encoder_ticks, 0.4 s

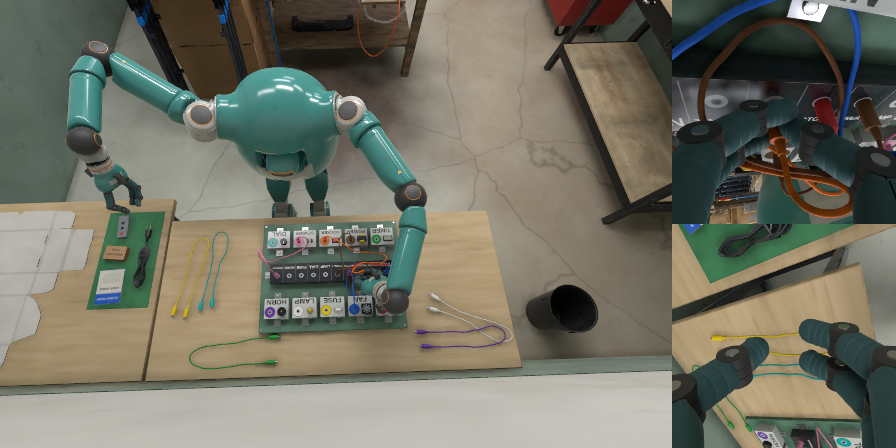R joints 94 143 -69 130 114 -69 -149, 310 -467 1055, 33 0 -94, -90 32 -31, 19, tips 0 -19 146, 12 18 147, -12 18 147. L joints 93 54 -72 53 117 -106 120, 519 259 890, -50 -28 -82, 21 -96 20, 0, tips 0 6 143, 12 1 144, -12 -15 147. Torso joints 434. Base. Camera 762 166 1951, -38 1 -93, 4 100 -1
3118,3674,1265,3528,3348,1258,352,19,0,-19,146,12,18,147,-12,18,147,3102,2665,1226,2656,3379,837,3419,0,0,6,143,12,1,144,-12,-15,147,434,0,0,2048

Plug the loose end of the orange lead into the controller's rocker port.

3117,3672,1267,3526,3348,1257,353,19,0,-19,146,12,18,147,-12,17,147,3086,2664,1226,2667,3365,864,3415,0,0,-20,126,12,18,133,-12,12,134,434,0,0,2048
